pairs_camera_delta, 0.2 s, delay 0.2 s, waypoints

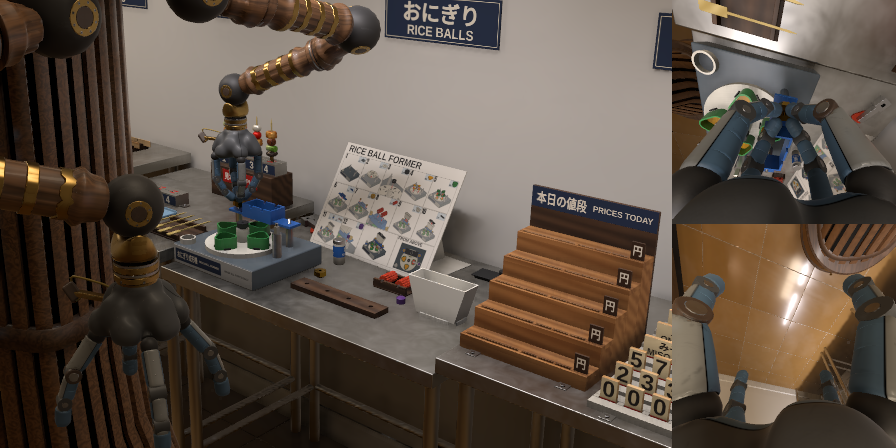R -265 243 1262, -1 95 32, 92 -12 37, 195, tips 0 -110 179, 109 0 179, 0 109 179, -109 0 179. L -262 -81 2445, 0 95 33, -29 -31 90, 15, tips 0 17 179, 17 0 179, 0 -17 179, -17 0 179. Base. Camera 883, 1 -95 -33

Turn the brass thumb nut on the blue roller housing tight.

R: position x=+0 y=+1 z=-1 rotation rx=+0.1 ry=+0.0 rz=+0.0 thumb thumb_x=+0 thumb_y=+0 thumb_z=+0 middle middle_x=+0 middle_y=+0 middle_z=+0 ring ring_x=+0 ring_y=+0 ring_z=+0 | L: position x=+0 y=+7 z=+2 rotation rx=+0.0 ry=+25.3 rz=+9.0 grip=-1 thumb thumb_x=+0 thumb_y=+0 thumb_z=-1 index index_x=+1 index_y=+0 index_z=+0 middle middle_x=+0 middle_y=+0 middle_z=+0 ring ring_x=+0 ring_y=+0 ring_z=+0 | base forward=+0 left=+0 turn_left=+0.0
